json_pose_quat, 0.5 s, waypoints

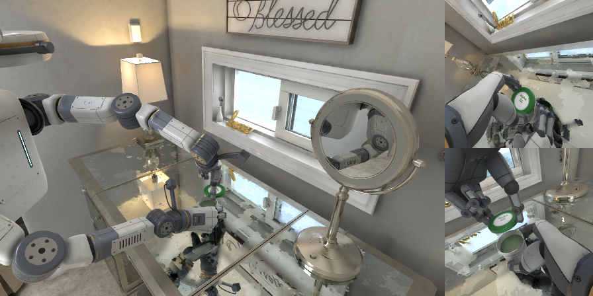R 556 165 17, 0 81 -59, 100 4 4, 56, tips 15 10 124, 23 82 125, 6 80 125, -9 41 65, -21 39 59. L 576 185 98, 1 -1 -100, 3 -100 1, 64, tips 14 -7 124, 23 -86 125, 6 -86 125, -10 -43 56, -22 -42 51. Camera 652 -512 602, -7 89 -45, 100 8 1
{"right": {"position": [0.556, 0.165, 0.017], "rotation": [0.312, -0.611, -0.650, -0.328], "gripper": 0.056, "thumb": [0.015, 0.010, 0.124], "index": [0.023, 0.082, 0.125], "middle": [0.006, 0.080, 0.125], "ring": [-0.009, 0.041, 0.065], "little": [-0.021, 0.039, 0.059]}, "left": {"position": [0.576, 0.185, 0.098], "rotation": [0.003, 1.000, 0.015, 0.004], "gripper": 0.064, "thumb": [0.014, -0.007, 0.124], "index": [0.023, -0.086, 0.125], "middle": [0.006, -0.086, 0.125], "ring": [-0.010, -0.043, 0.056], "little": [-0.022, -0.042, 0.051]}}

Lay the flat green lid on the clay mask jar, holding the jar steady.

{"right": {"position": [0.556, 0.165, 0.015], "rotation": [0.314, -0.612, -0.648, -0.327], "gripper": 0.039, "thumb": [0.019, 0.057, 0.110], "index": [0.022, 0.056, 0.120], "middle": [0.005, 0.056, 0.118], "ring": [-0.010, 0.040, 0.059], "little": [-0.020, 0.040, 0.054]}, "left": {"gripper": 0.049, "thumb": [0.017, -0.043, 0.117], "index": [0.022, -0.064, 0.122], "middle": [0.006, -0.071, 0.122], "ring": [-0.010, -0.042, 0.056], "little": [-0.021, -0.042, 0.051]}}
